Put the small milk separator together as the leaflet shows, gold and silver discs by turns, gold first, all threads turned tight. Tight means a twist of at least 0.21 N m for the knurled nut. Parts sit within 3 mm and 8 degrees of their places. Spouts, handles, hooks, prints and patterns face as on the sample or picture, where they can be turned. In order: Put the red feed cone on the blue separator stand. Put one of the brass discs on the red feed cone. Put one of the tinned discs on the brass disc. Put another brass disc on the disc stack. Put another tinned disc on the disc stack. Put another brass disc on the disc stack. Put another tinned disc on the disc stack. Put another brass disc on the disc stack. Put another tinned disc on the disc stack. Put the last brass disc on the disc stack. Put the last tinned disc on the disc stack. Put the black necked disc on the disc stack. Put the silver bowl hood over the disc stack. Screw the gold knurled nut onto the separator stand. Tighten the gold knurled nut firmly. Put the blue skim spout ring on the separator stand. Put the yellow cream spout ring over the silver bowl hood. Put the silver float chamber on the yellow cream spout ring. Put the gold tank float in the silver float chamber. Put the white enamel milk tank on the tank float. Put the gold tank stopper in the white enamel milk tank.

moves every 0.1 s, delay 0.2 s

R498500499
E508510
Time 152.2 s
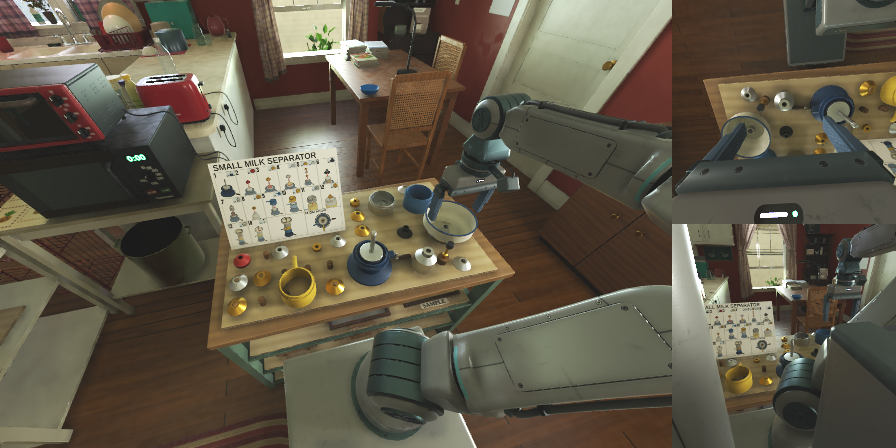C548 R570606347500600500403500477110e579540258 E487547

E526534
E547562
E561580
E557575
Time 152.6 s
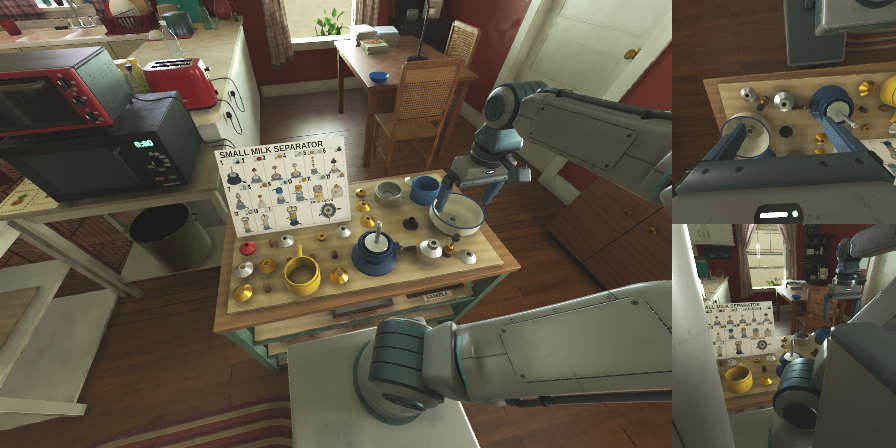C554 R580603342500600500401500485110e581538253 E491553

E539551
hold
hold
hold
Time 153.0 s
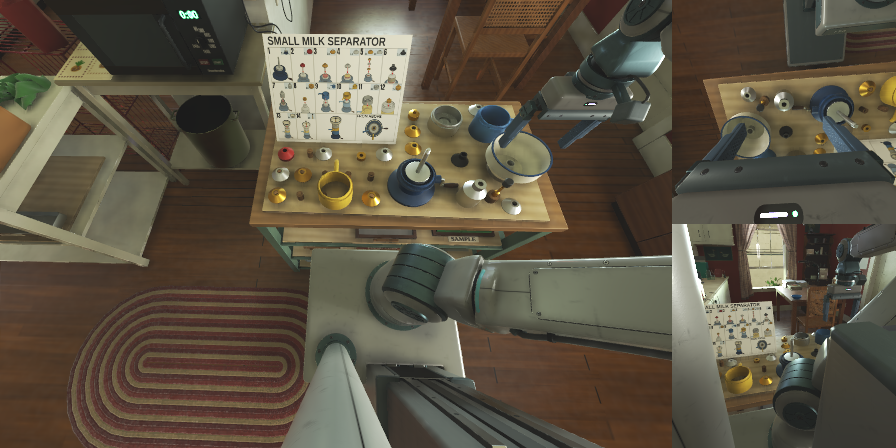C569 R602598328500600500400500505110e585532241 E503568

hold
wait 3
B498500505
B496500512
B492500523
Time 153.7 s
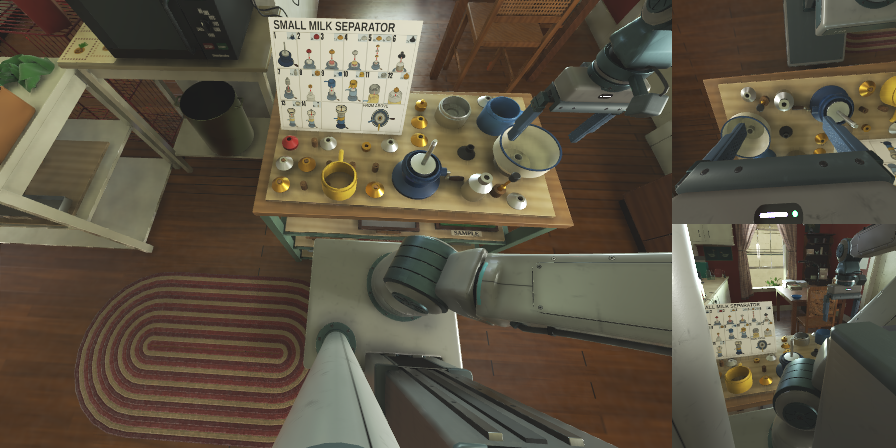C569 R603597328500600500400500506110e585532241 E503569

B489500531
R498500500 B486499540
B484499547
B482499554
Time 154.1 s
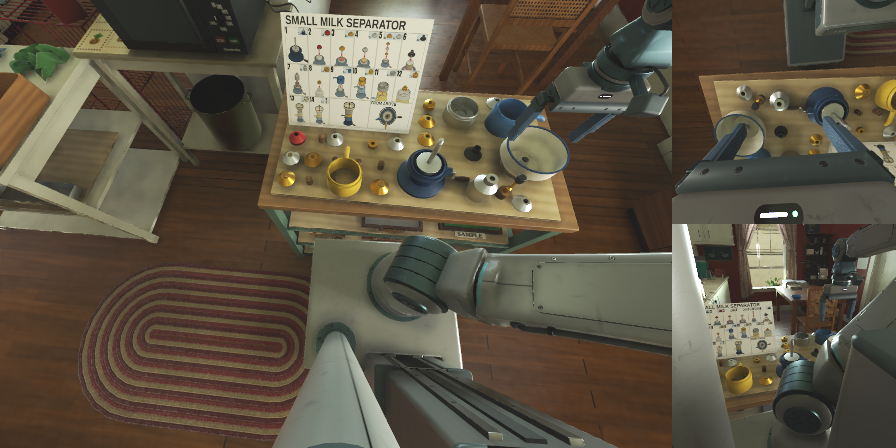C569 R603597328500600500400500506110e585532241 E503569

B479499559
B477499566
B475498572
R498500500 B473498577
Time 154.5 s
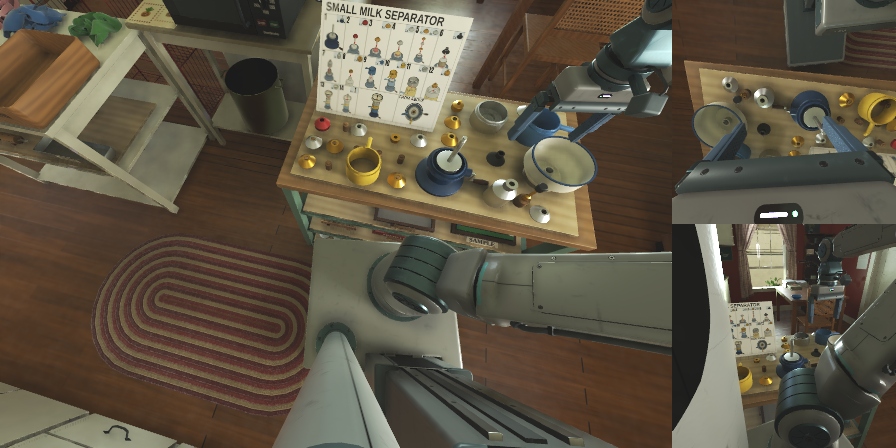C569 R603597328500600500400500506110e586532241 E503569

B472498579
B471498583
R503504506 B470497586
B470497587
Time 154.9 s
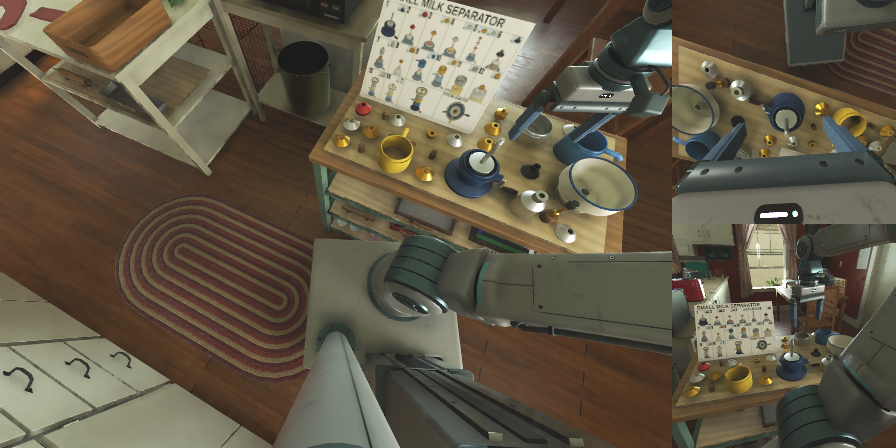C569 R605596329500600501400500506110e590532245 E503569

B470497586
B470497583
B470497583
B471497581
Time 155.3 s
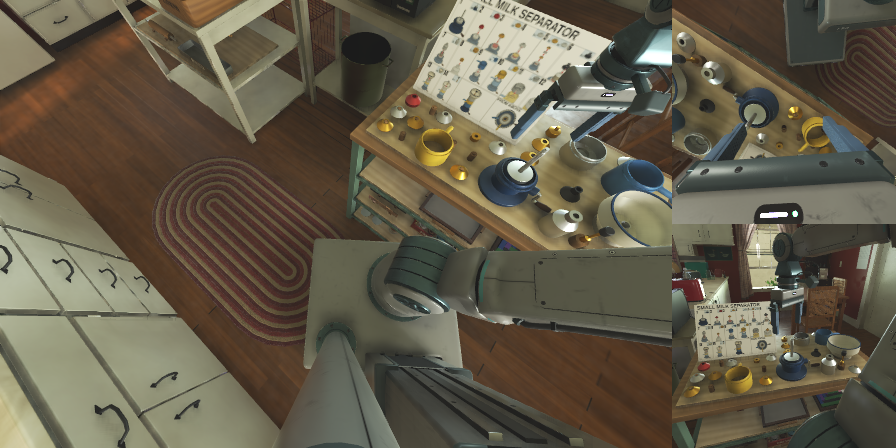C569 R606597330500600500400500506110e591532245 E503569

B473497577
B474498572
B476498568
B477498564
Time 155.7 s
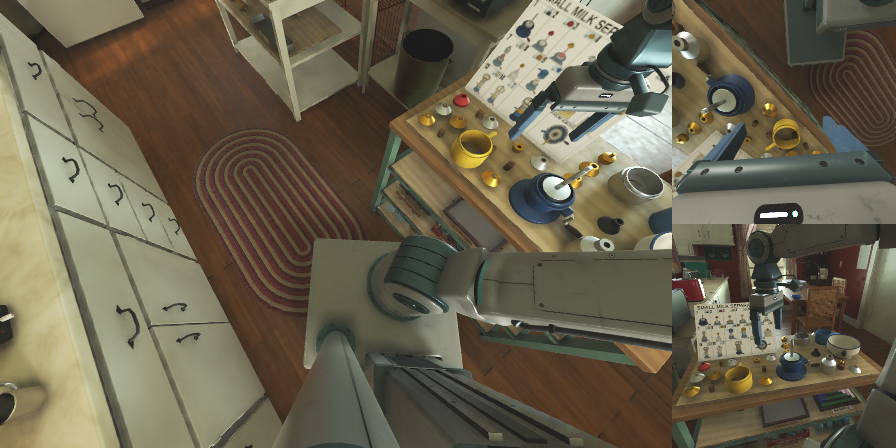C569 R603598328499600500400499506110e586532241 E503569

B480498559
B482498551
R504503504 B485499543
B487499535
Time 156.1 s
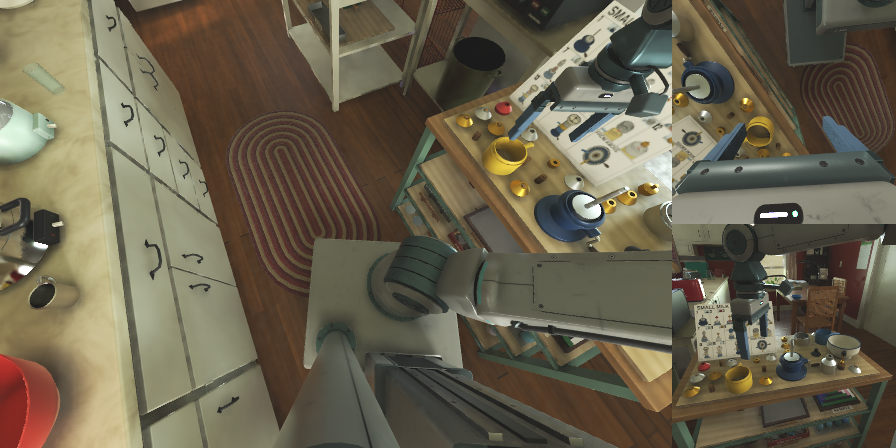C569 R605596329500600501400500506110e591532245 E503569

B490499528
B493499521
R503503504 B497499513
B498499503
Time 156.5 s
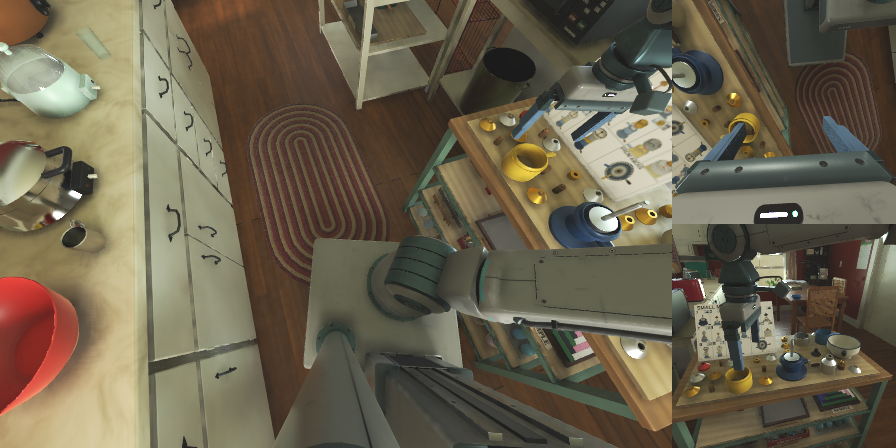C569 R609596331500600500400500506110e595532249 E503569

B497499493
B494499481
B490499467
R494498496 B485500455
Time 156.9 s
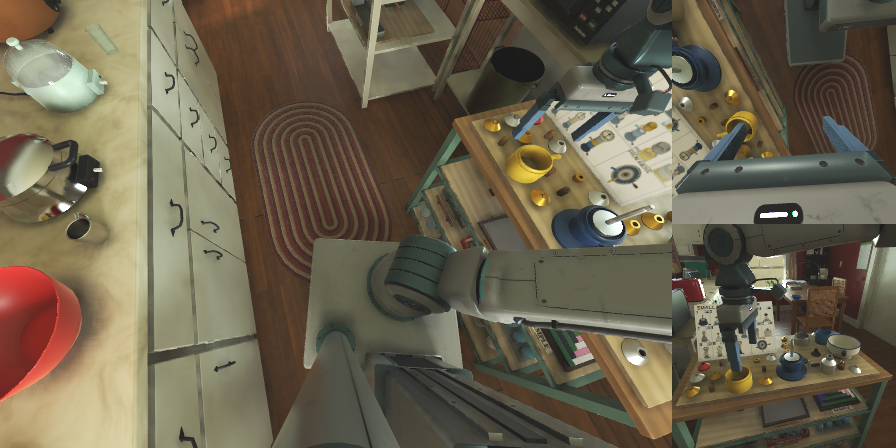C569 R607597330499600500400499506110e590532244 E503569

B481500444
B479501433
R499501500 B477501424
B475502417
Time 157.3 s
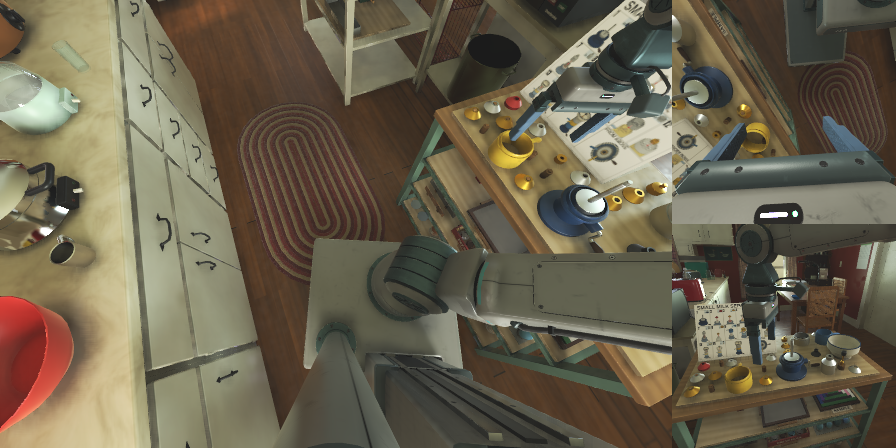C569 R604597328500600500400500506110e586532239 E503569

B473502413
B472502408
B471503408
B471503408
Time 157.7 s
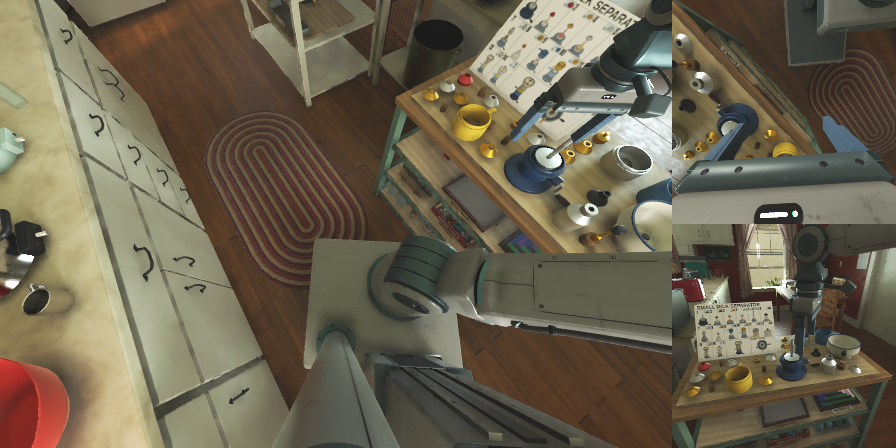C569 R605597328500600500400500506110e589532237 E503569

B472503410
B473503416
B474503422
B477502430
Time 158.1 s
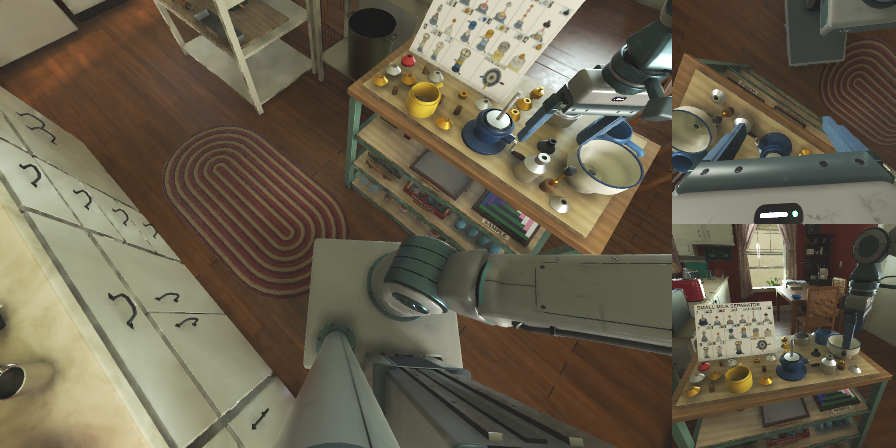C569 R609596327499600500400499506110e594532237 E503569

B480502439
B483502450
B486502461
R499500501 B491501473
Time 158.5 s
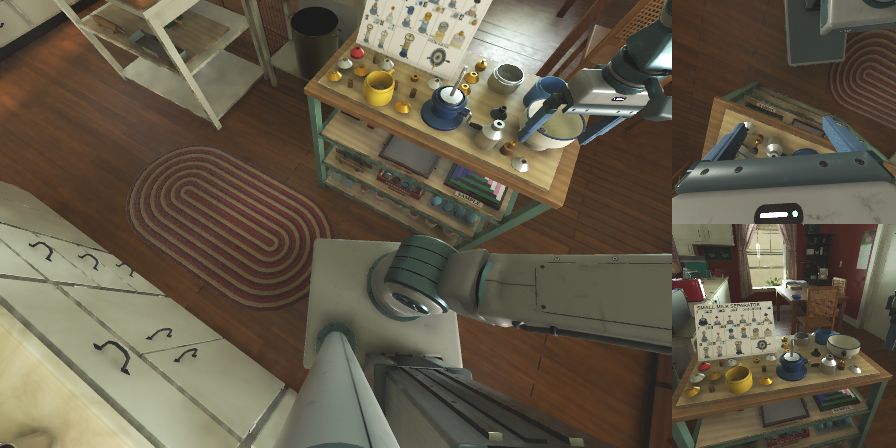C569 R610596327500600500400500506110e595532238 E503569

B495501485
B500501494
B508501494
B520501486
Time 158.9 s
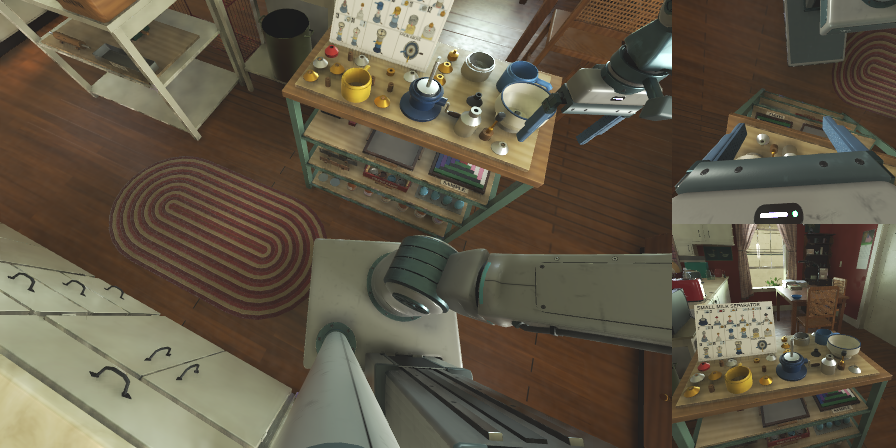C569 R609596327500600500400500506110e595532241 E503569

B532500473
B543499462
B553499454
B560498450
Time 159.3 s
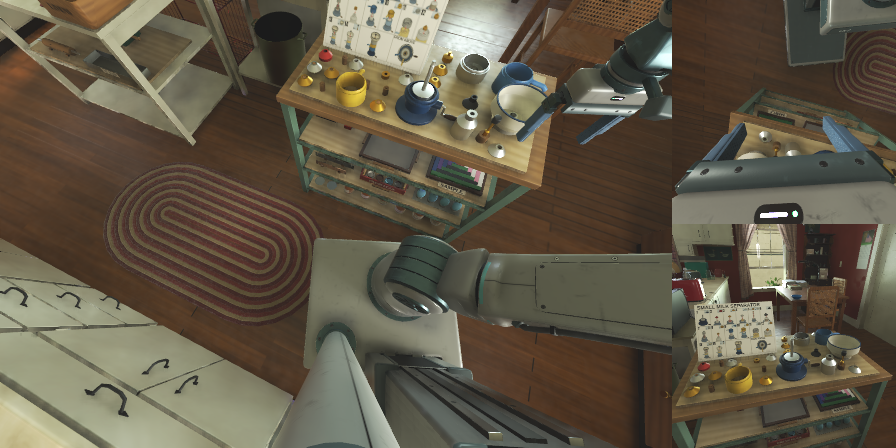C569 R609596327500600500400500506110e595532242 E503569

B565497445
R501500500 B568497441
B569497443
B567497444
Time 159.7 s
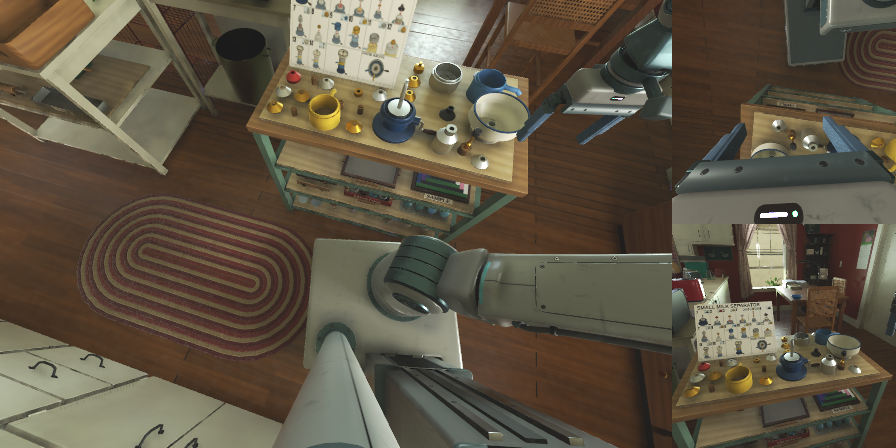C569 R609596327500600500400500506110e595532243 E503569

B563497446
R500500499 B557497451
B550497458
B540498467
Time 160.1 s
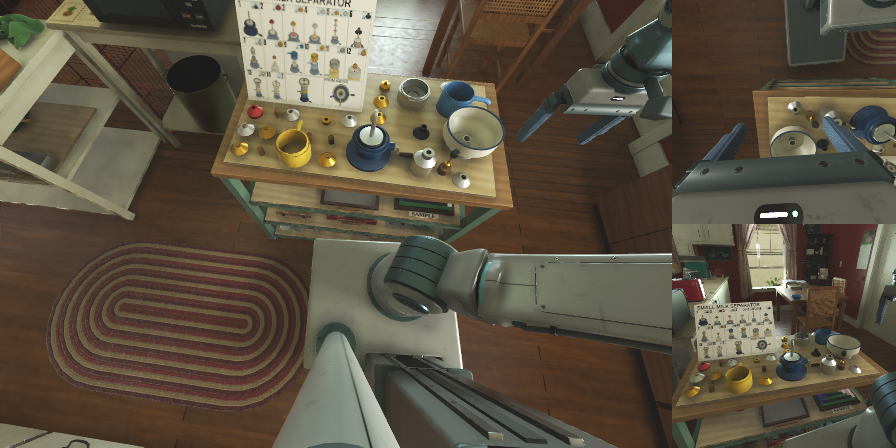C569 R609596327500600500400500506110e595532240 E503569

B529499478
B517499488
R499499499
hold
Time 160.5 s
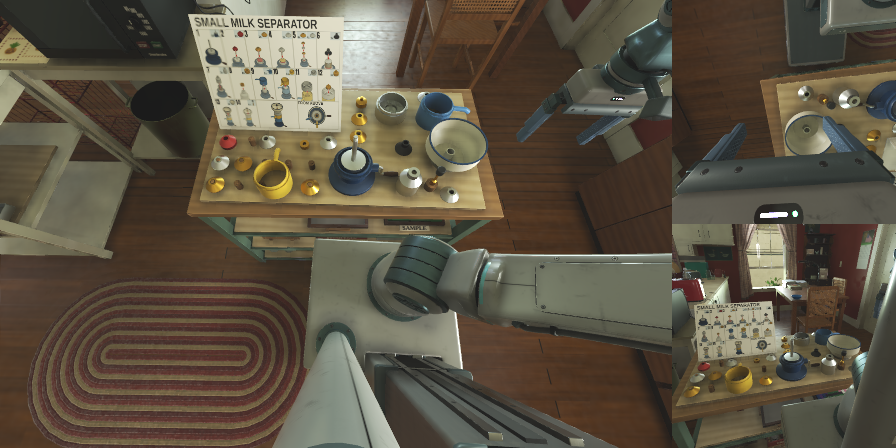C569 R609596327500600500400500506110e595532240 E503569

hold
hold
R500501501
hold
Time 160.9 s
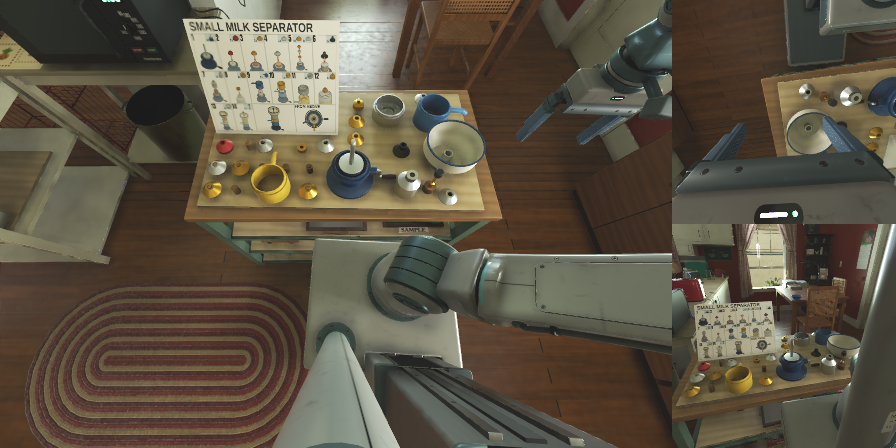C569 R609596327500600500400500506110e594532240 E503569

R500500500
hold
hold
R484501504 B500500500
R468502508500499500500
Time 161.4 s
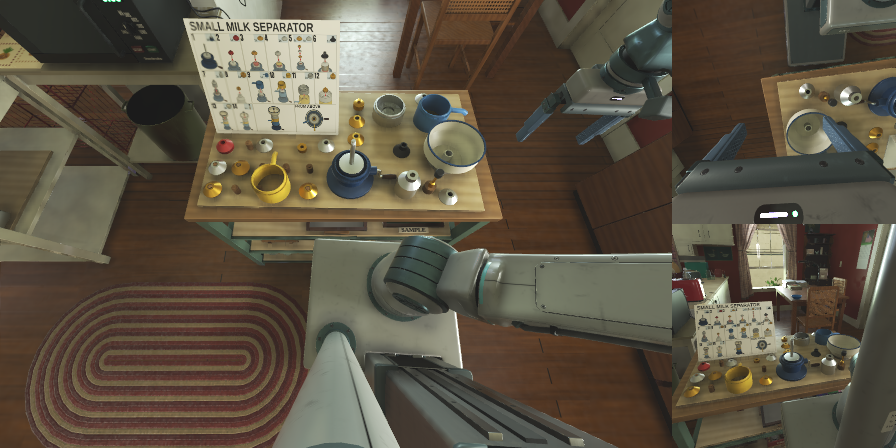C569 R609596327500600500400500506110e594532241 E503569

R454504512e489490510
R448507514500499500500e489490513
R446509514500498500500e487489516
R444509514e485488519
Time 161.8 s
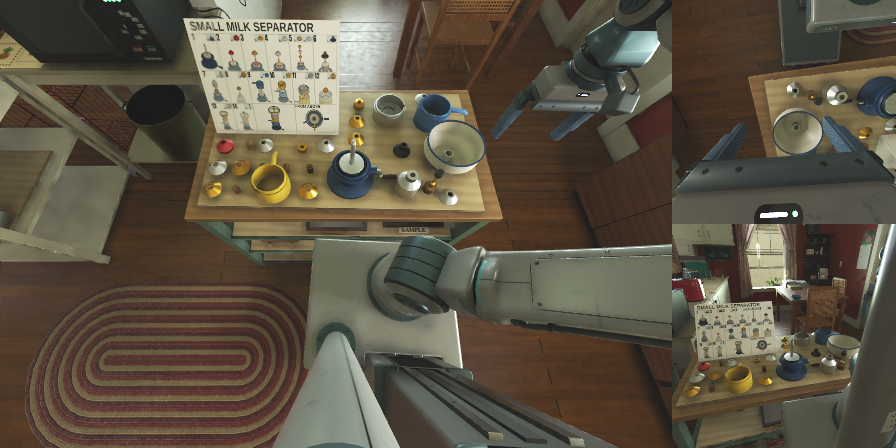C569 R589599333500600500400500504110e590528244 E503569

R445508514e484488521
R446509515500498501500e483488523
R446509515e480488525
R445510514500498500500e476488526
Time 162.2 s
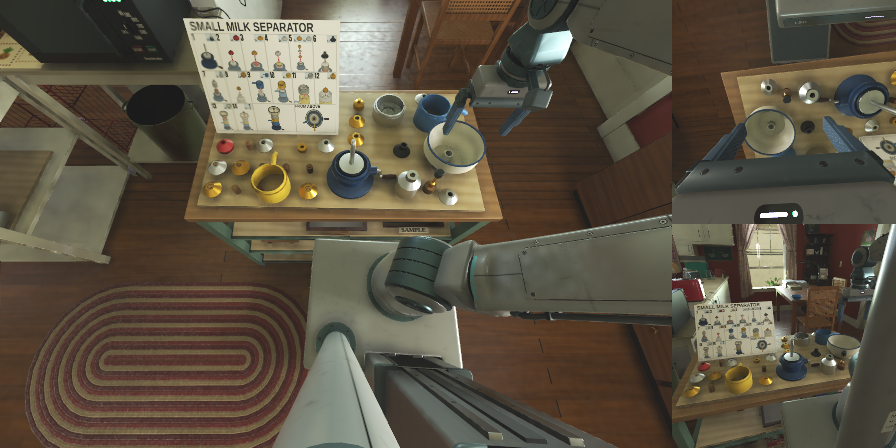C569 R569602338500600500400500502110e583523253 E503569

R445510514e472488527
R446511514500498501500
R446511514500498501500
R448510514
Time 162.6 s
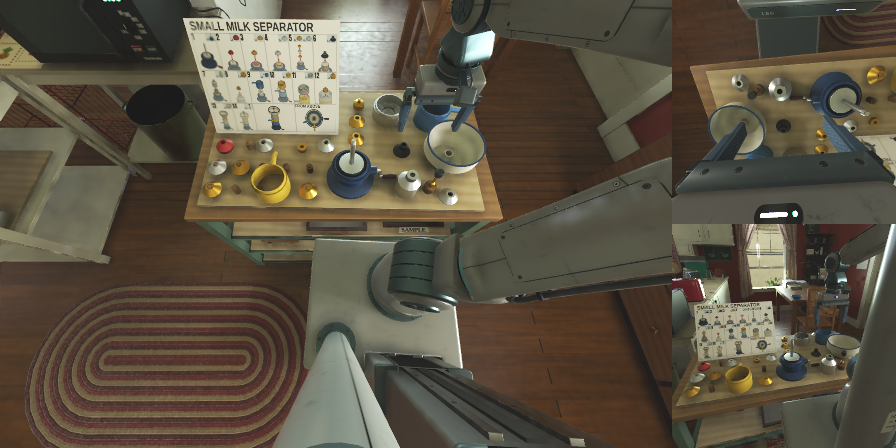C569 R546606344500600500400500500110e571517265 E503569

R455509512501499500500
R464507510
R470506508501499501500e486500517
R468506509500498501500e512506528
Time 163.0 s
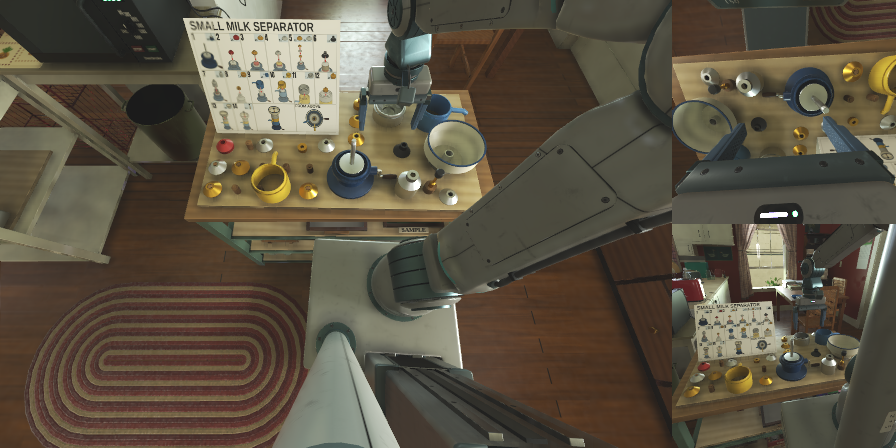C569 R527610349501600500400501498110e552514273 E503569

R461509512500498500500e525512542
R454512513500498500460e518516550
R448513513500498500460
R446513513500498500477
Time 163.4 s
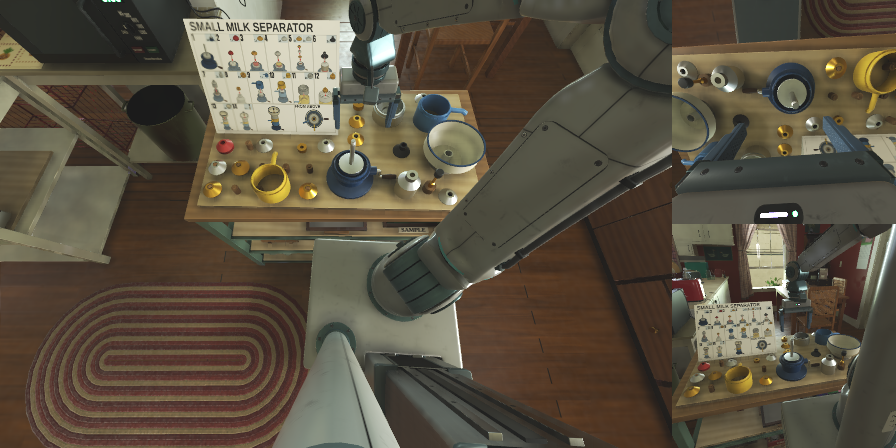C569 R509614353500600500400500496077e558518288 E503569

R445513514
R447513514501498500500e482522547
R456511511e487522540
R466509508e493524536
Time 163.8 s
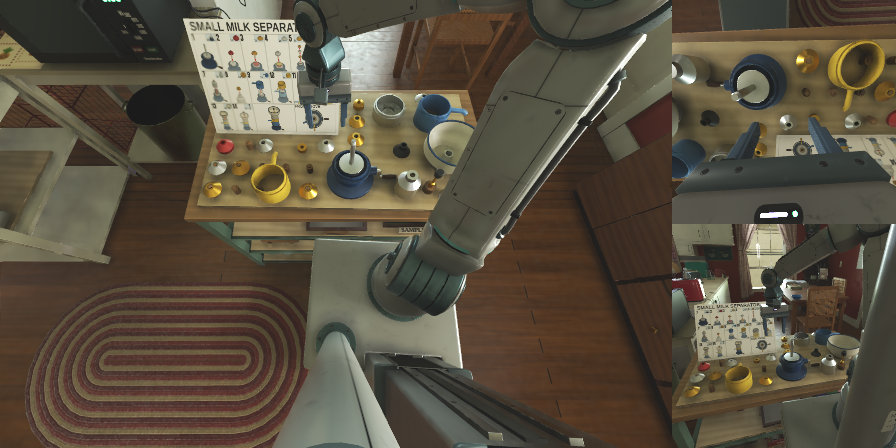C569 R489619359501600500400501494069e553526309 E503569

R471507506500498501500e505535544
R473507506500498500500e516555558
R478506506e520573564
R488503505501500501500e515561545
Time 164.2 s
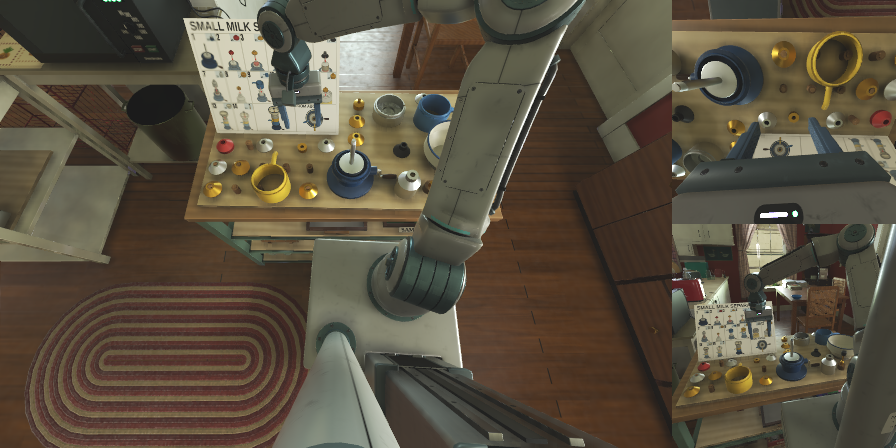C569 R476622362501600499400501492069e554542329 E503569

R496500503e508530519
hold
hold
hold
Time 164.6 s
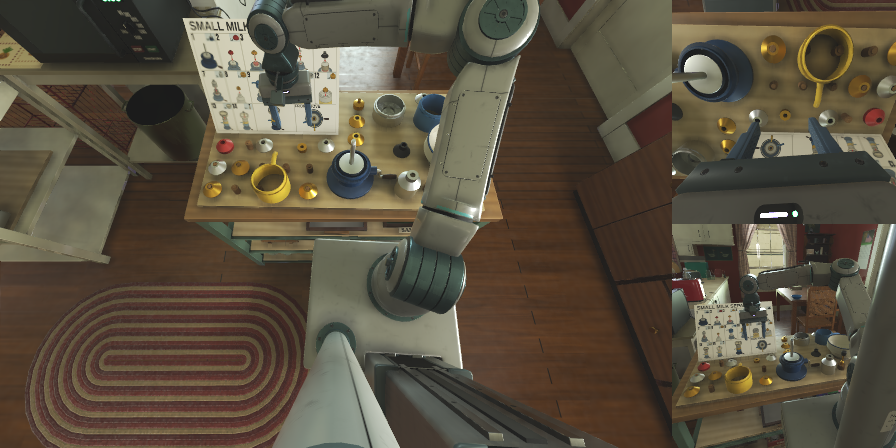C569 R473623363500600500400500492069e558557340 E503569

hold
hold
R501499500
R502496501500501501500
R504491502501501502500
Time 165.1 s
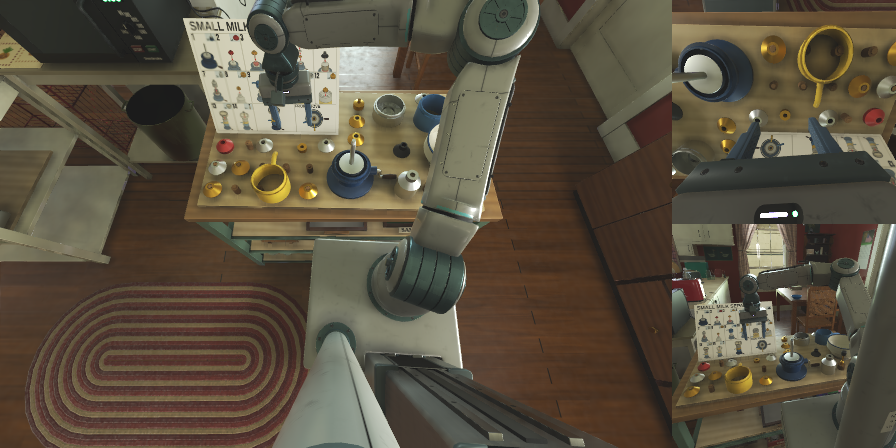C569 R473623363500600500400500492069e558557340 E503569

R506486502501501502500
R508481503502501503500
R510476503502501504500e515485486
R513471503502501504500e517481481
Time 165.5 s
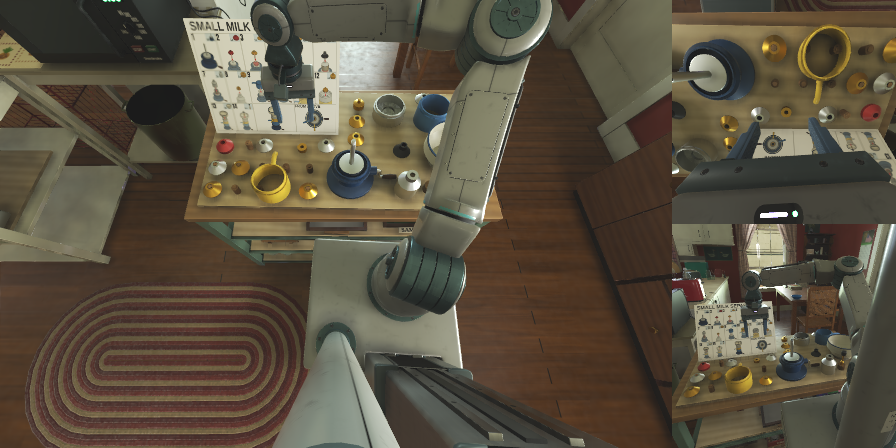C569 R475618364497600502400497493069e562555337 E503569

R515466502503501505500e518480478
R517463501504502505500e520480474
R518460498505502505500e520477470
R518458496505501505500e518475466
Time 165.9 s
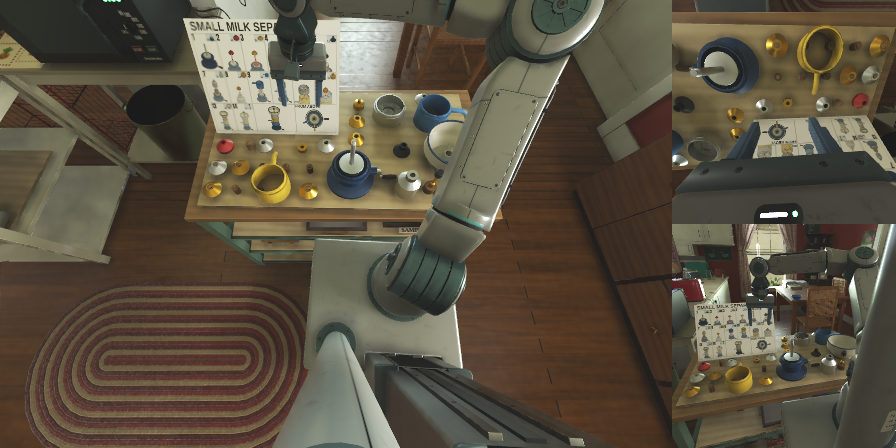C569 R482602365489599507401489495069e569547328 E503569

R517457494505500504500e516474463
R517457491506500504500e513475459
R514458488507500503500e510474456
R512461485507500502500e505474454
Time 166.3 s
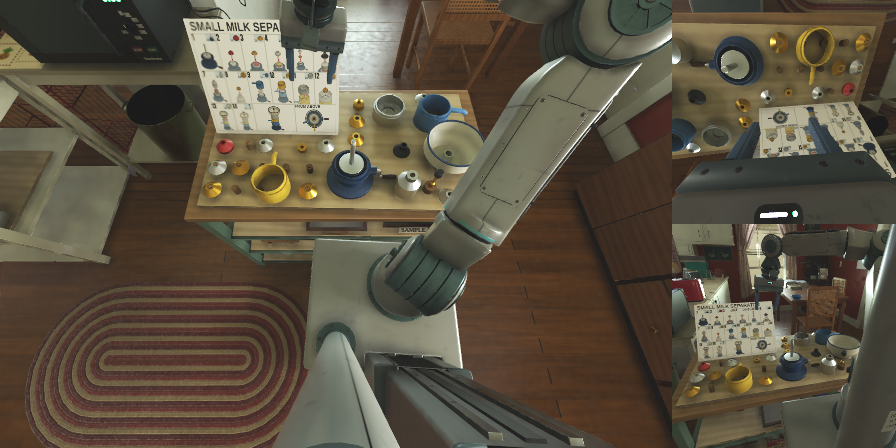C569 R489586362483598515401484495069e576536313 E503569

R509464483506500501500e500474453
R505469481506499500500e494476453
R500474480506498499500e488477454
R496480480505498497500e482479456
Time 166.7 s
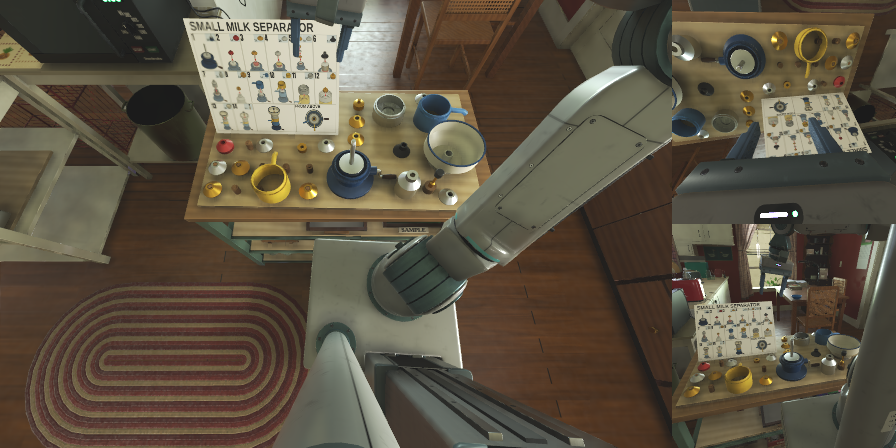C569 R492571355481595524402483492069e577526293 E503569

R492486481504498496500e476480459
R489493483502498496500e471483463
R487501486501498495500e467485467
R485507489500498495500e464488473
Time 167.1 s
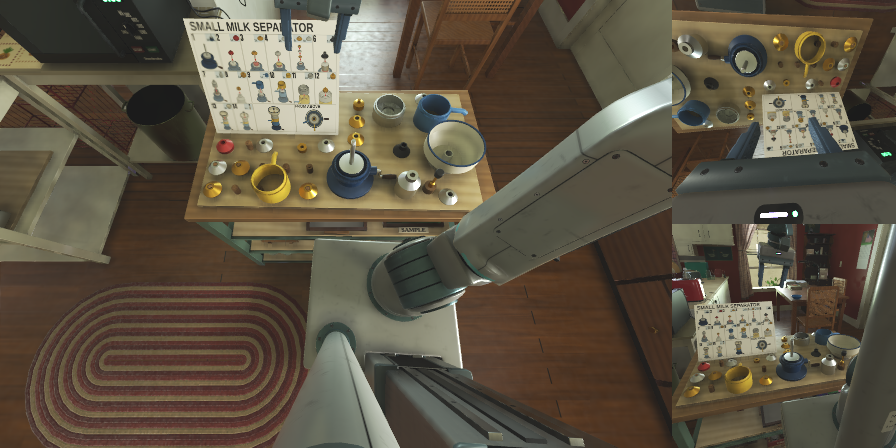C569 R489565346486595529401489488069e567517276 E503569

R484513492499498495500e462490479
R483519495497498495500e461493486
R484523498496499494500e460495492
R485527500495499495500e461497497
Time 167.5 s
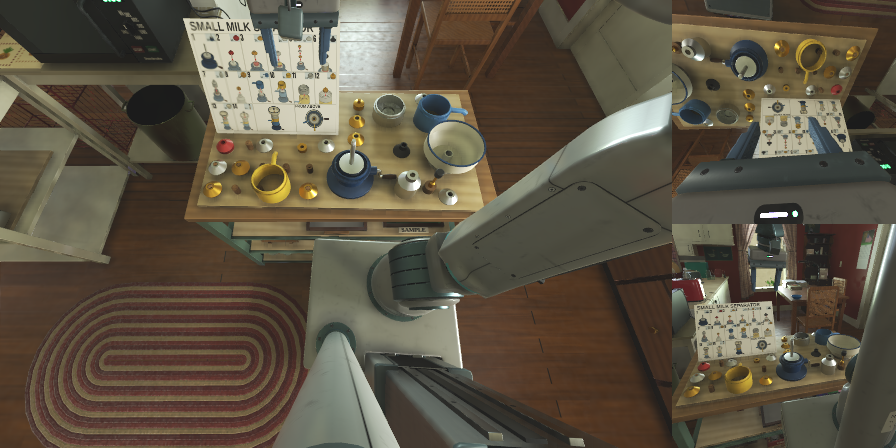C569 R483570344491596527401495486069e552513267 E503569

R487529502494499496500e464499502
R490531504493499497500
R491531505493499497500
R492531505493500498500
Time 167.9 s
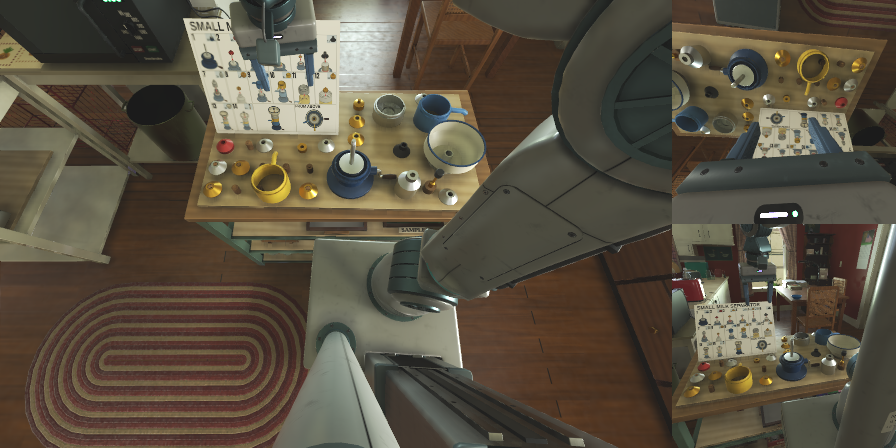C569 R477582344498598519401501484069e536513268 E503569

R494530505494501499500e477504514
R496529505494501499500e482504516
R499526505494501499500e485504516
R498523503494500500500
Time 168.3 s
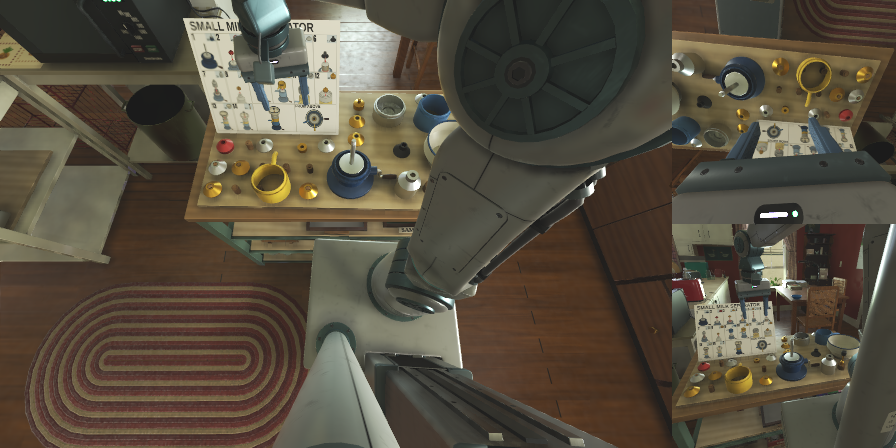C569 R474595347500600510401502485069e526514273 E503569

R499519503495500501500
R500516503496500501500
R500512502497501500500
R500508501
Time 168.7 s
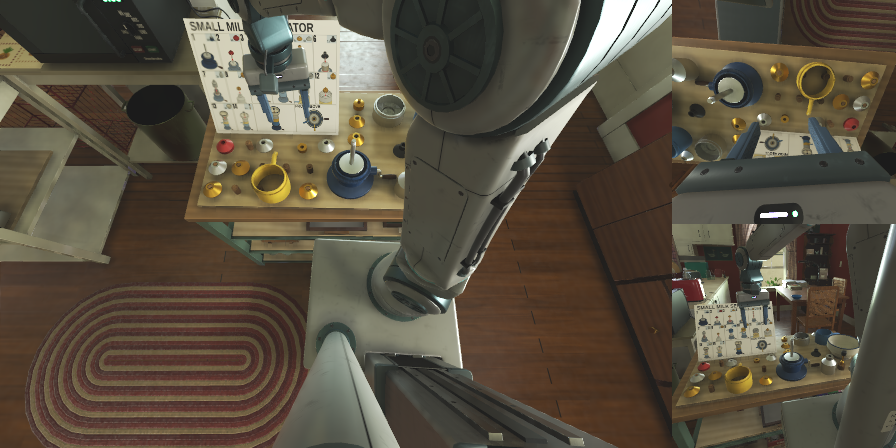C569 R474604348500600502401500485069e521516278 E503569

R500504500499500500500
hold
R500500500
hold
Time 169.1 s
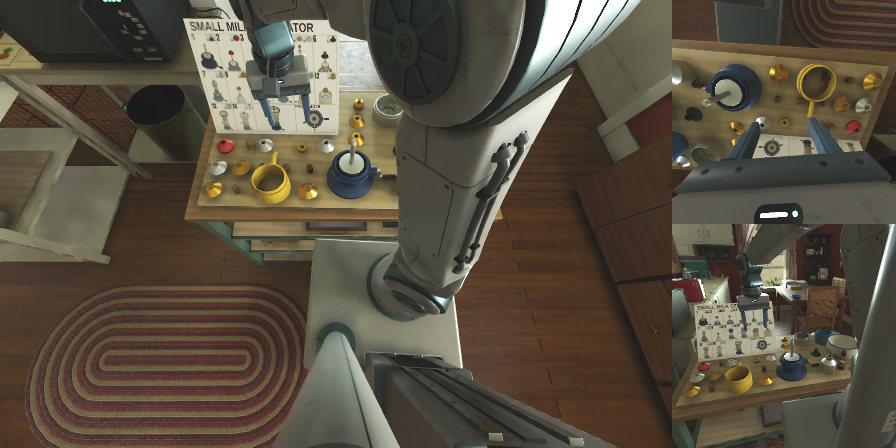C569 R474606348500600500401500485069e519516279 E503569

hold
R485504507
R469509515e477511519
R457516522
R454520524
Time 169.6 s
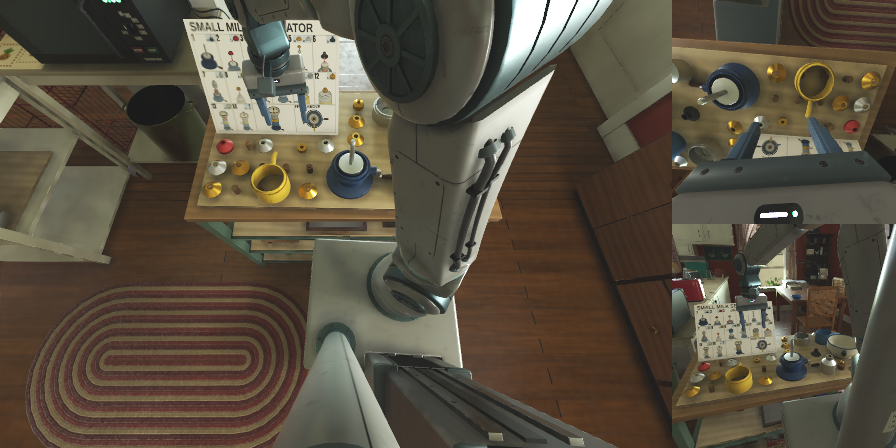C569 R467608351500600500401500485069e514519283 E503569

R452522524
R451524524
R452526523
R453527523
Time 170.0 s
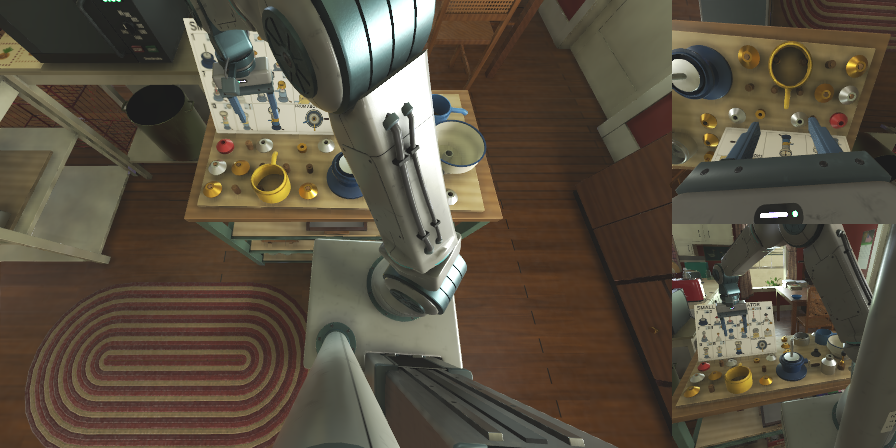C569 R448617361501600499401500485069e499529295 E503569

R454529523
R455530523501501501500
R455533522
R457535521
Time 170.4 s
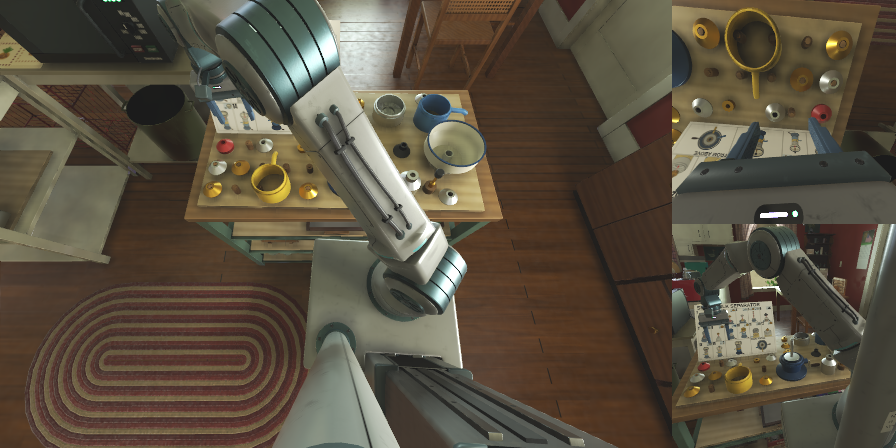C569 R429629370500600499401500486069e484545306 E503569

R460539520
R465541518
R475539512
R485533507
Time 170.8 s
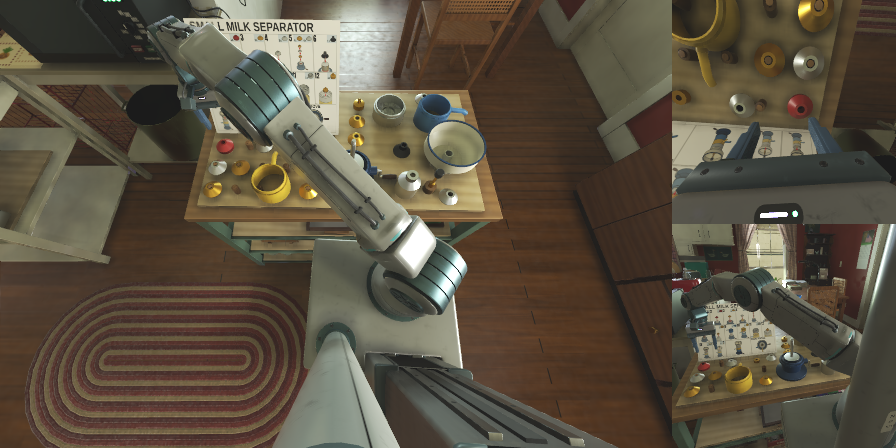C569 R412645378500600500401500486069e473569316 E503569

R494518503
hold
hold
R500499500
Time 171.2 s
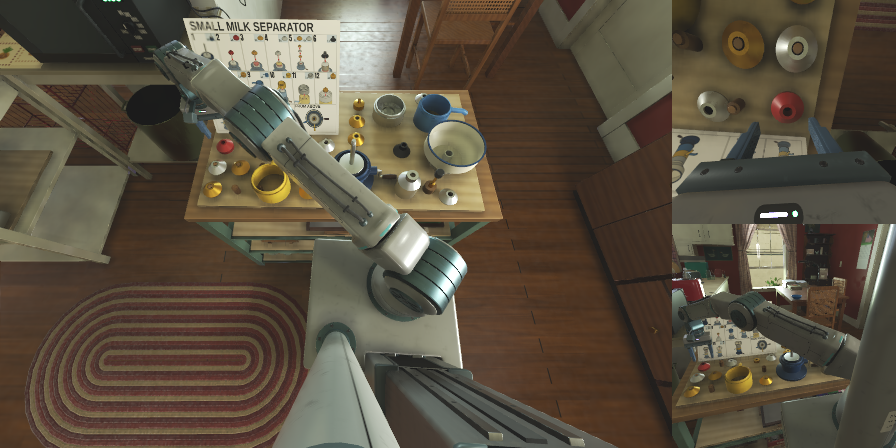C569 R408654380500600500401500486069e470579319 E503569

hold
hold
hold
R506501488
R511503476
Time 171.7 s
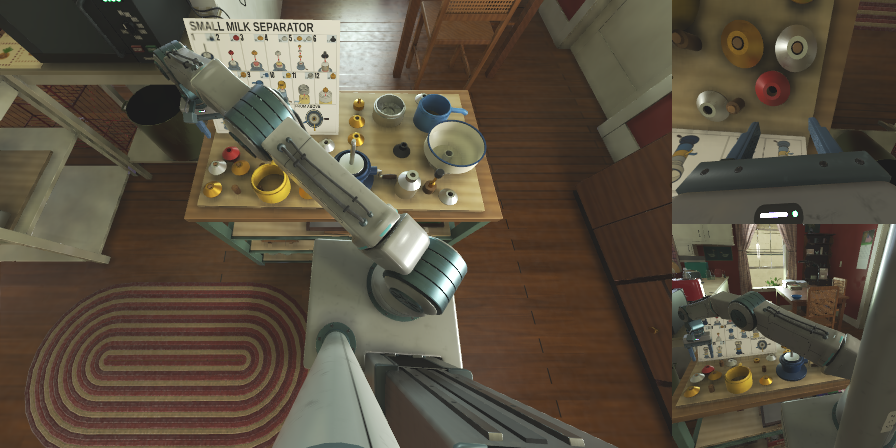C569 R408654380500600500401500486069e470579319 E503569

R512503470
R510505476500501499500
R506504486
hold
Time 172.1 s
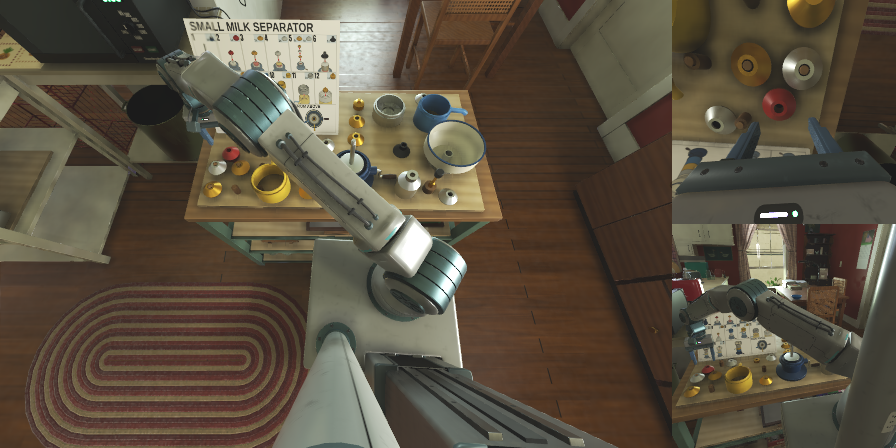C569 R412655371499600500401499486069e471566312 E503569

R501500500
hold
hold
hold
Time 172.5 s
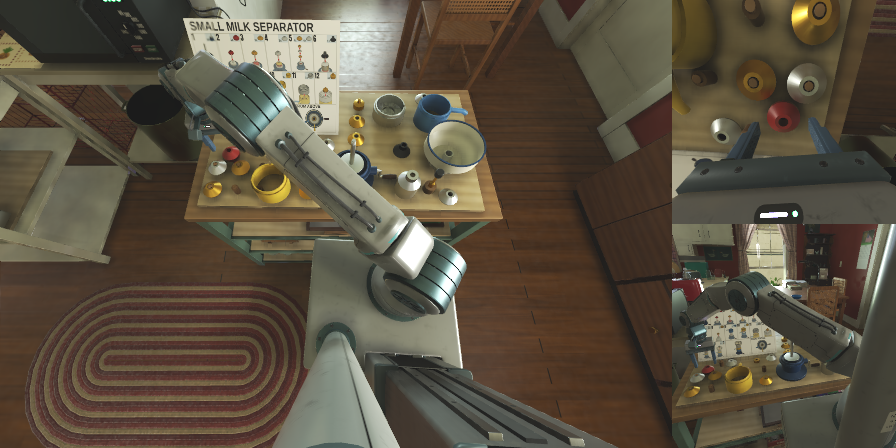C569 R413656369500600500401500487069e471565311 E503569

R500507500
R501515500
R501518500
R501515500
R500509500
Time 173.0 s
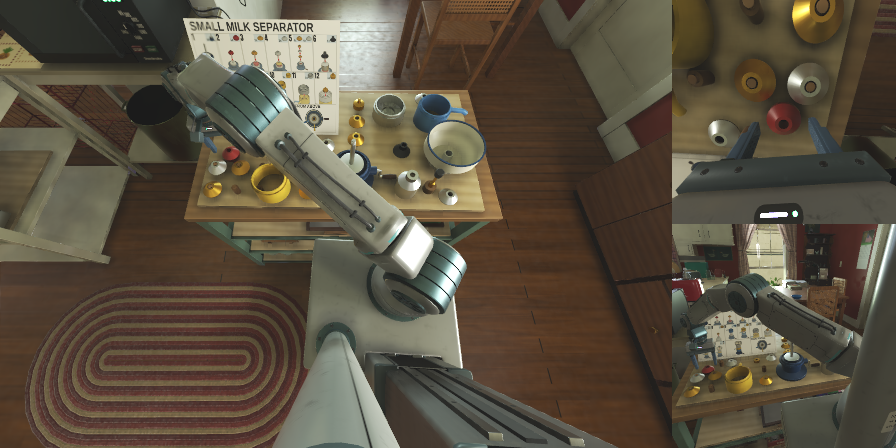C569 R413661369500600500401500487069e471567312 E503569

R500505500
hold
hold
R500500500500500501481
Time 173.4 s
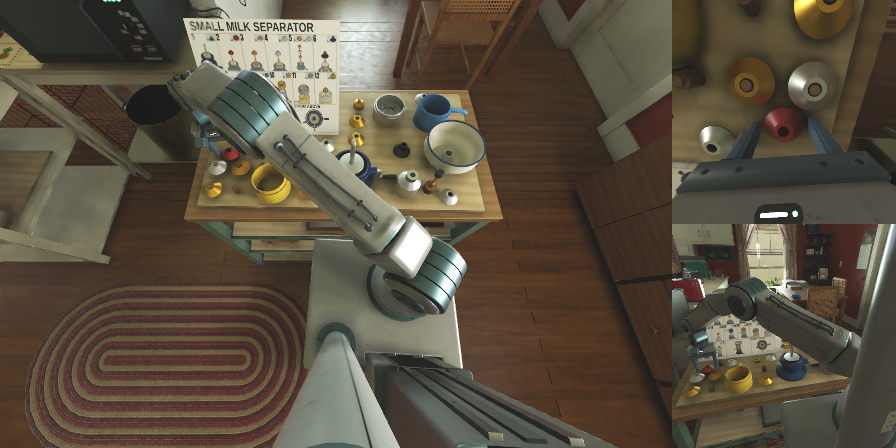C569 R413663369500600500401500487069e470568312 E503569

hold
hold
hold
hold
